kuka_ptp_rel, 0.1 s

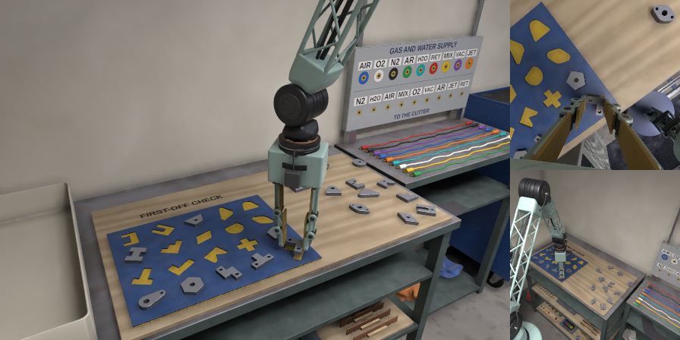R joints 71 37 119 -1 24 69, 247 -623 921, -1 0 -100, -67 74 1, 45. Torso joints 154. Base. Camera 714 -21 1485, -45 -77 -45, -86 51 0

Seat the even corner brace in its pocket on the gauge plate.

PTP_REL {A1 0.01, A2 0.13, A3 -0.02, A4 0.02, A5 -0.09, A6 -0.03}
GRIP(35.2)
